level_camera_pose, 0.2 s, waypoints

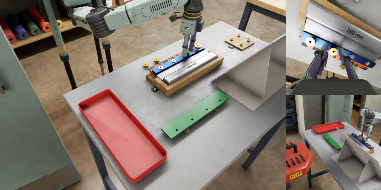R 176 530 762, 0 100 0, -47 0 -88, 33. Base. Camera 603, -1 73 69, 100 1 0
R544632440500600500453500412033 B500500500

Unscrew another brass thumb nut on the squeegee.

R544632440500600500416500446033
